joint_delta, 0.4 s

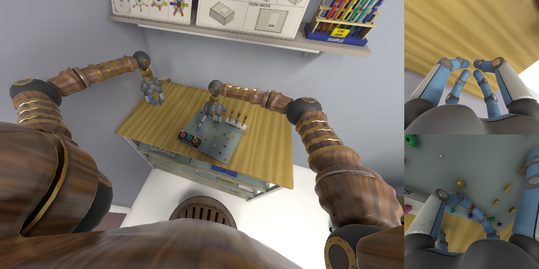R joints 12 75 -99 75 77 -77 13, 714 62 852, 0 0 -100, 61 80 0, 9, tips 0 -14 163, 137 0 165, 0 15 163, -137 0 165. L joints 61 84 -98 89 84 -82 101, 715 444 961, 0 0 -100, -32 -95 0, 19, tips 0 20 179, 20 0 179, 0 -19 179, -19 0 179. Torso joints 383. Base. Camera 107 17 1613, 53 10 -84, 19 -98 0

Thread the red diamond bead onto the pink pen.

R511540513540526474486491t500503499i494500504m500496498r499500500 L501501500501500500500499i500500500m500500500r500500500 B500500500
